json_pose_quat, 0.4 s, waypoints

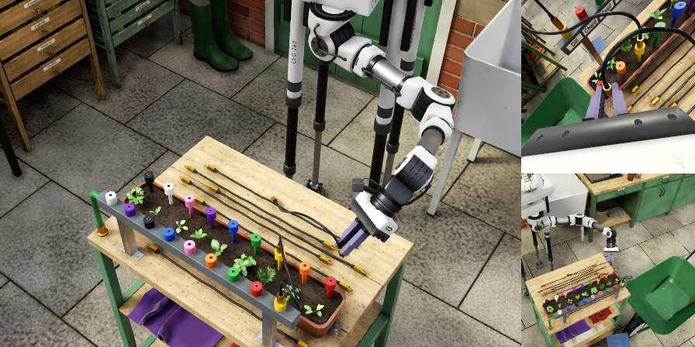R 853 272 1029, 59 -43 -69, -69 -71 -14, 14. Base. Camera 1743 504 2199, -63 -30 -72, -43 90 -1
{"arm": {"position": [0.853, 0.272, 1.029], "rotation": [0.086, 0.840, -0.371, 0.387], "gripper": 0.014}, "base": [0.000, 0.000, 0.000]}

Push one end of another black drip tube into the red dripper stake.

{"arm": {"position": [0.894, 0.265, 1.022], "rotation": [0.140, 0.826, -0.257, 0.481], "gripper": 0.000}}
